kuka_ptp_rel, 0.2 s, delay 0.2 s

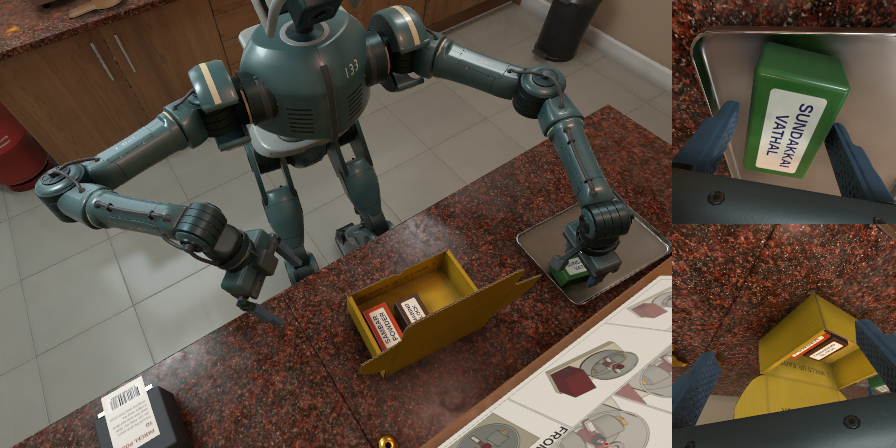R joints 96 72 -84 118 100 -69 -5, 445 -230 161, 30 40 -87, -79 62 1, 110. L joints 90 37 -100 55 80 -85 100, 610 377 35, 5 26 -96, -99 17 0, 71. Torso joints 262. Base. Camera 778 -242 849, -52 19 -84, 41 91 -5

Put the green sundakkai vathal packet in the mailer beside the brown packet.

R: GRIP(110.0)
L: PTP_REL {A1 -0.06, A2 -0.02, A3 0.00, A4 -0.03, A5 -0.01, A6 0.05, A7 0.01}
L: GRIP(49.7)
